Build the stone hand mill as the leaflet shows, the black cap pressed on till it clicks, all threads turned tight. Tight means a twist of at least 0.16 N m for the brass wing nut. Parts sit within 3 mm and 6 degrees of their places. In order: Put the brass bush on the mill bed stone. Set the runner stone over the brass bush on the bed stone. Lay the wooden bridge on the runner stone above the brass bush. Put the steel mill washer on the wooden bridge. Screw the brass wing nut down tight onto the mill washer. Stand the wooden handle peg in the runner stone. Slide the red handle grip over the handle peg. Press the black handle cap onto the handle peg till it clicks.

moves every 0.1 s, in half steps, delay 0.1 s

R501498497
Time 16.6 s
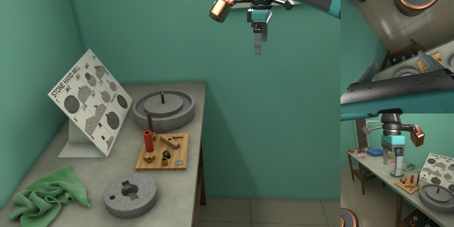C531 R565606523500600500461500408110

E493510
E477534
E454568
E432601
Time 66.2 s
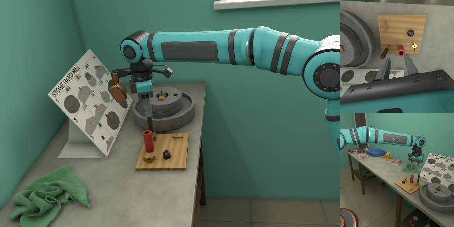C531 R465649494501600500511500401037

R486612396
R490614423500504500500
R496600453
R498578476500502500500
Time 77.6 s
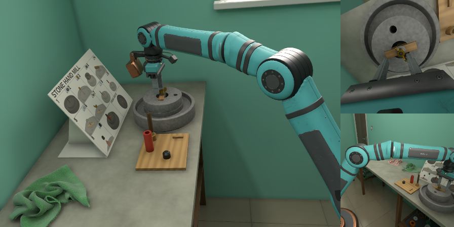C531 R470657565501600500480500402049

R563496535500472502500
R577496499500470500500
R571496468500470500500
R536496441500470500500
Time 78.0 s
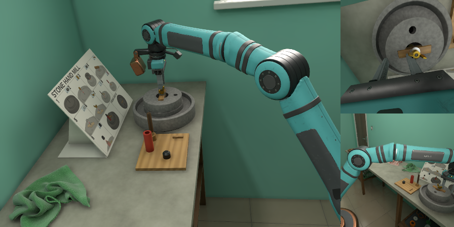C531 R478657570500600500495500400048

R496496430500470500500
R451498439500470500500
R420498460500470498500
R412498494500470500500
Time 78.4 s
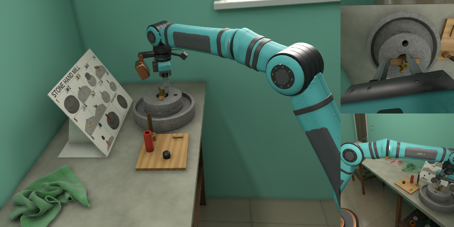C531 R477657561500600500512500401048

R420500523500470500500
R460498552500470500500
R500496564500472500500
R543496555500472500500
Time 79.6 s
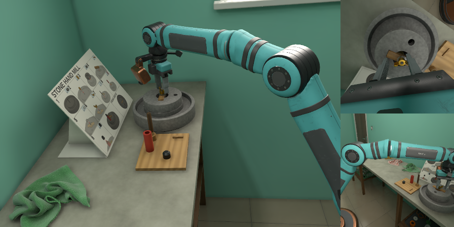C531 R473657560500600500556500417048

R500498486
R537496498
R546494503
R533496503
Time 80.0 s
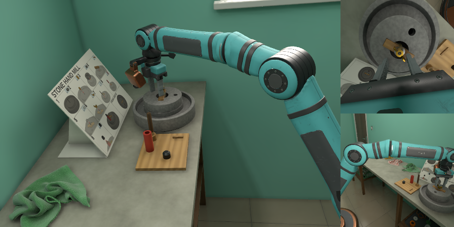C531 R472657558500600500562500422048

hold
hold
hold
R501496498500500500460
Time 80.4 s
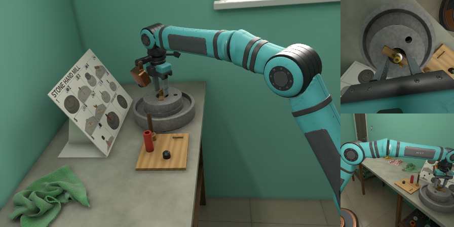C531 R475658558500600500562500422048

R501496498500500500460
R501496498500500500460
hold
hold
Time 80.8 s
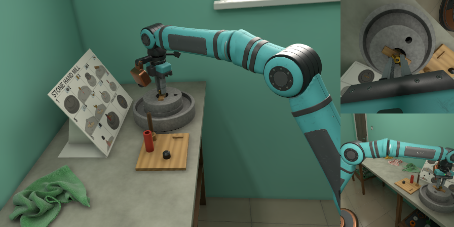C531 R475657558500600500562500422017

hold
R501498498500524500500
R501498498500550500500
R501498498500570500500
R501498498500578500500
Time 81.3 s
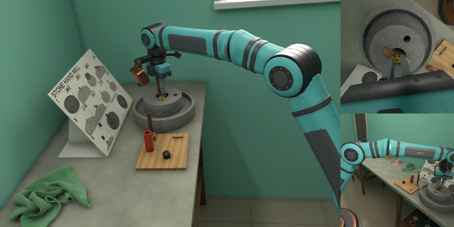C531 R475657558500600500546500411017

R501498498500580500500
R501498496500582500500
R501496496500582500500
R501496496500582500500
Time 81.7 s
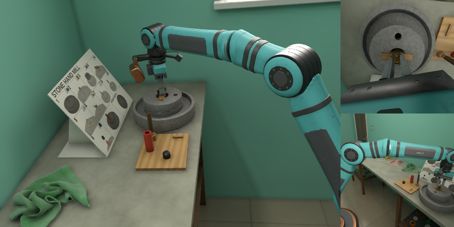C531 R475657558500600500504500400017

R502496498500582500500
R502496498500582500500
R502496498500582500500
R501496498500580500500
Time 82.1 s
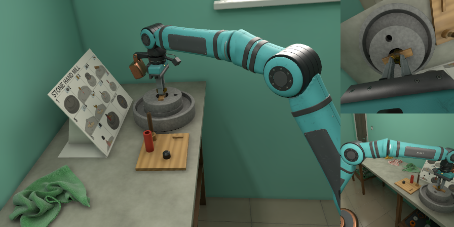C531 R475657558500600500462500408017

R501496497502566499500
R501496497500484500500
R501496497500462500500
hold
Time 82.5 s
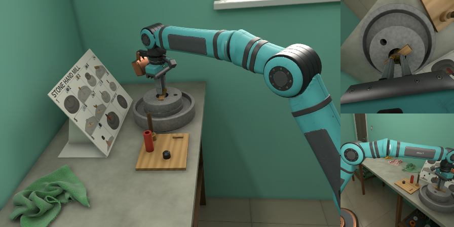C531 R475657558500600500452500412017

hold
hold
R501496497500498500519
hold
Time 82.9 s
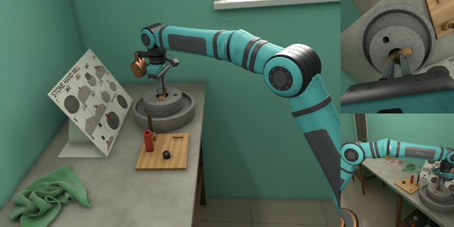C531 R475657558500600500458500409020

hold
hold
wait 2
R501476497
R502450495
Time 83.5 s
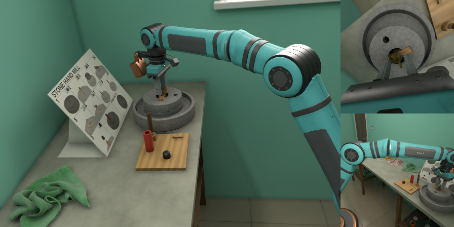C531 R475657558500600499458500409036

R500410487
R496382473
R489378443
R482392413
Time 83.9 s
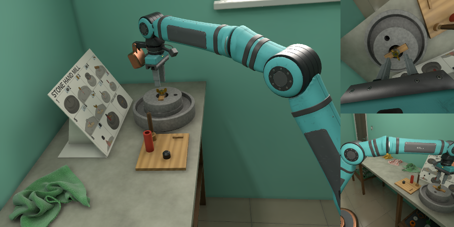C531 R474642555500600500458500409036

R475428377
R470462353
R466500340
R466530340501500502500
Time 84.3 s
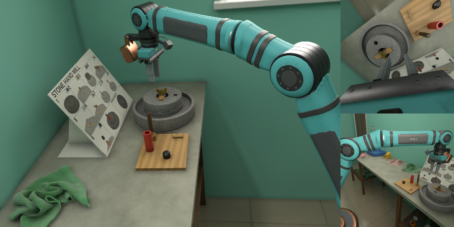C531 R470634535500600500458500409036

R469558351
R475572373
R483574409
R490564445
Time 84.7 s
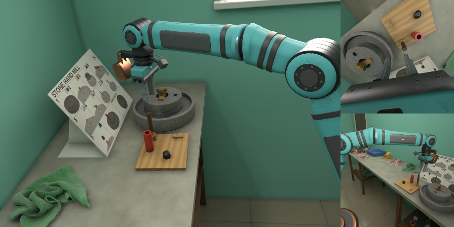C531 R465644515500600500458500409036

R496542473
R499522489
hold
hold
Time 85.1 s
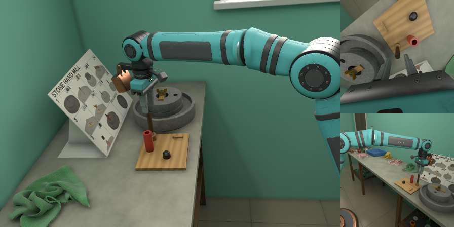C531 R465650512500600500458500409036

hold
R499510498
R499522498
R499536498
R499544498
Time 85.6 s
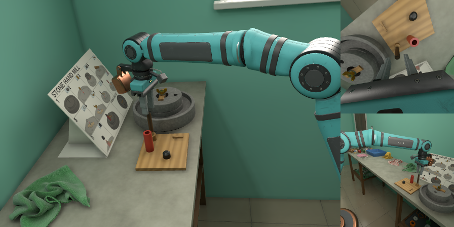C531 R464652512500600500458500409036

R501544497
R502538499
R502526499
hold
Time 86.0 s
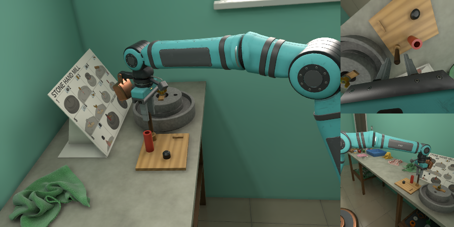C531 R464659512500600500458500409036

hold
R501500497500500500464
R501498497
hold
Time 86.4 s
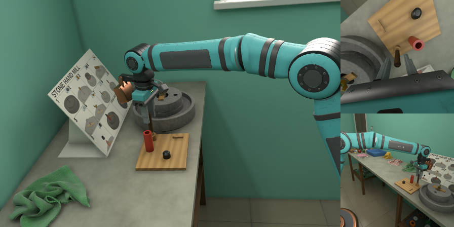C531 R464660512500600500458500409022

hold
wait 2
R501480497
R502462499
R507440506
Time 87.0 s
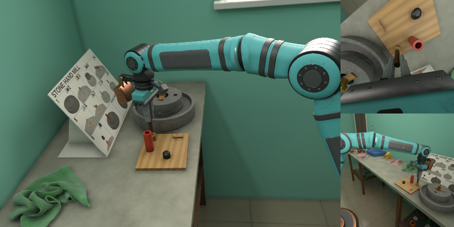C531 R464659512500600500458500409015

R513424518
R530412550
R547406584
R563410614
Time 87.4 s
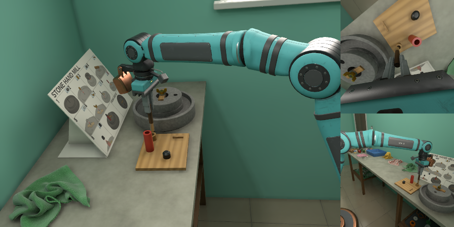C531 R466648516500600500458500409015

R573418631
R578430640
R581442643
R579464638
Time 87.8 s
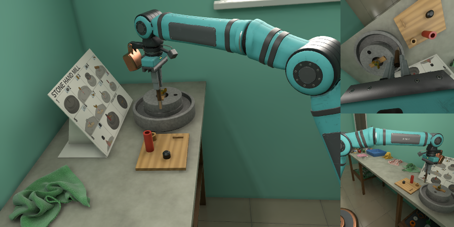C531 R477636536499600499458499409015

R570486624
R552508590
R532524556
R518522525
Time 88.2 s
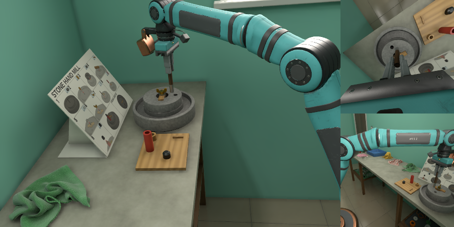C531 R487634555499600499458499409015

hold
hold
hold
hold
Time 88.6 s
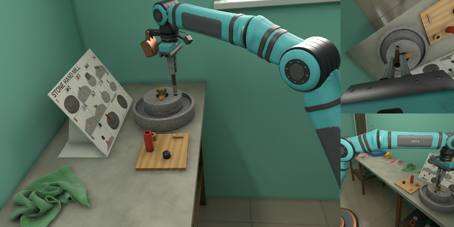C531 R489637557500600500458500409015

R500506496
R499514494
R499524494
R500530496
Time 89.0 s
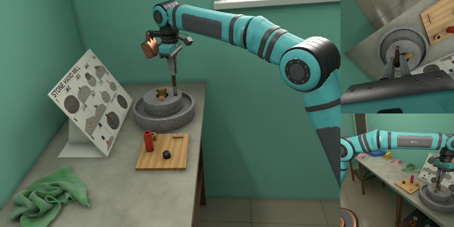C531 R489639557500600500458500409015

R501536497
R501540497
R499542498
R499542498
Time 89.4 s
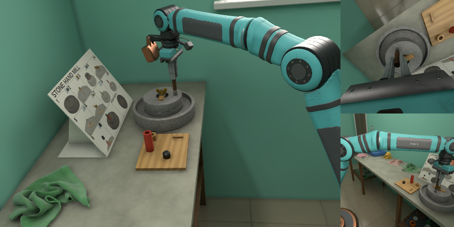C531 R489643557499600500458500409015

R499532498
R501522497
hold
hold
hold
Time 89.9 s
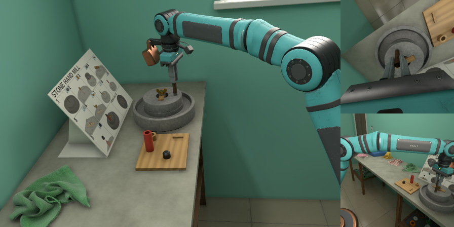C531 R489646557499600500458500409015

R501508497
R501502497499500498515
R501500497
hold
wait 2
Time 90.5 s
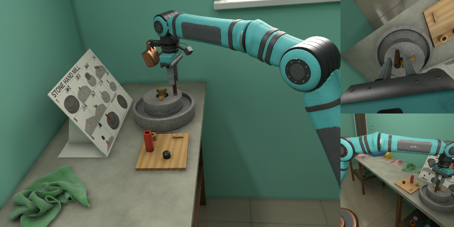C531 R488647557500600500458500409030

R501494497
hold
hold
R501474497
R501448497
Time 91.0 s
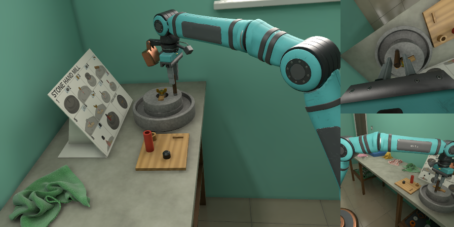C531 R489646557500600500458500409030

R499404494
R498372490501500502518
R492354477
R486358460
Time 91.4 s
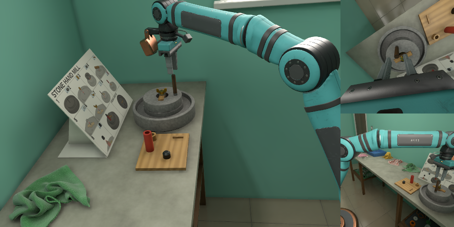C531 R488629556500600500458500409048

R473384431
R462418403
R451466377
R445508360
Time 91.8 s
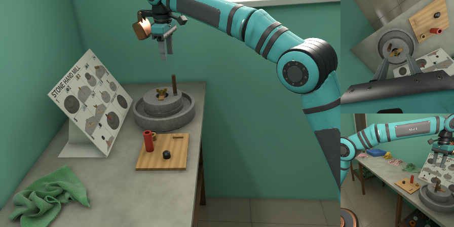C531 R483615544500600500458500409048

R443548357
R444578358
R445598365
R447612370
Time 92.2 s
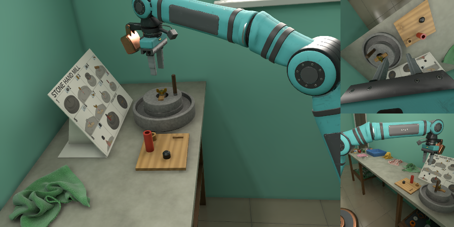C531 R474625522500600500458500409048

R450620377
R455626382
R459626396
R465624410
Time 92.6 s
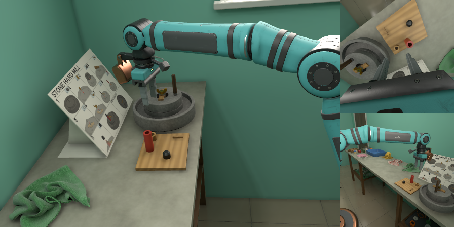C531 R466644504500600500458500409048

R477604436
R486580460
R494548478
hold
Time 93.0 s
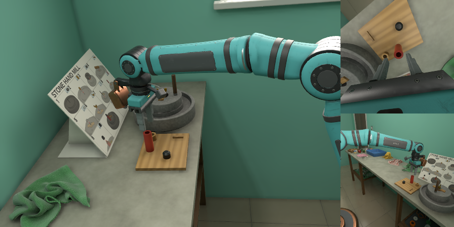C531 R463659496500600500458500409048

hold
hold
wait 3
R503498501
hold
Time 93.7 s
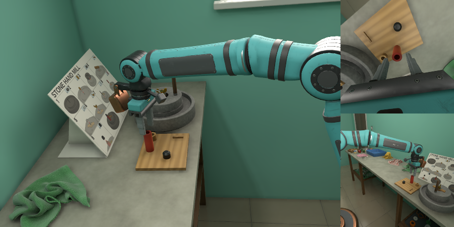C531 R463660496500600500458500409048

R501498502
hold
hold
hold
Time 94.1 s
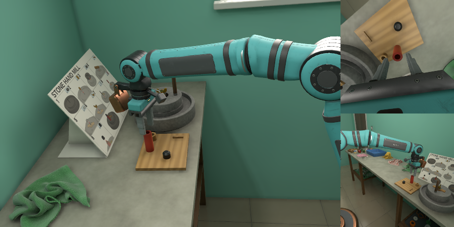C531 R463660496500600500458500409048

R502510499
R502522499
R502538499
R499544498
R499544498
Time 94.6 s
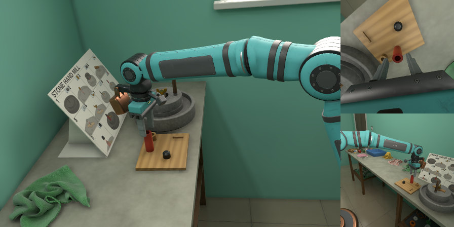C531 R463664496500600500458500409048

R501538497
R502526499
hold
hold
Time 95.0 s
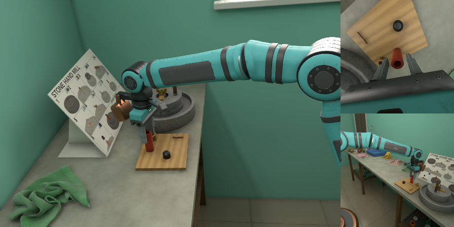C531 R462670496500600500458500409048

R502500499500500500460
R501498497500500500460
R501498497500500500460
R501498497500500500472
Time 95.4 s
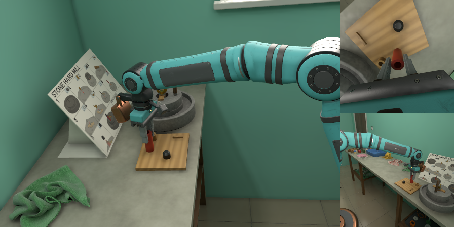C531 R462670496500600500458500409028

hold
hold
R502480499
R503464501
R507446510
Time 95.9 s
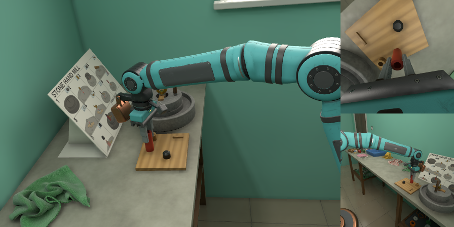C531 R462669496500600500458500409028

R513436525
R524422553
R535408581
R546396605
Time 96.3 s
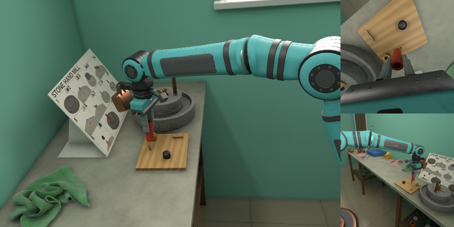C531 R465658502500600500458500409028

R551390617
R556388622
R557390624
R558392627
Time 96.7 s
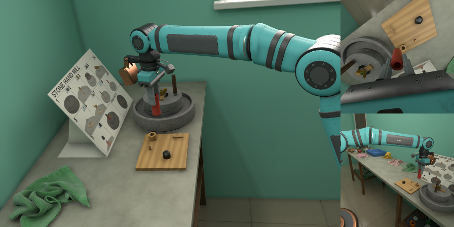C531 R473641521499600500458499409028

R557396630
R559402634
R558412632
R556434622
